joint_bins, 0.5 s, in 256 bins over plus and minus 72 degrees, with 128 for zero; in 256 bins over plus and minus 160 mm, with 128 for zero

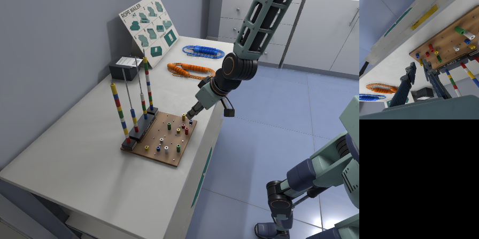R joints 33 45 15 124 43 -24 -32, 501 -211 856, 40 -29 -87, 60 80 1, 23. Torso joints 421. Camera 482 362 1379, 9 -71 -70, -99 -11 -1

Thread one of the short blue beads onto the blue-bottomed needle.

130 139 129 122 122 124 131 43 128
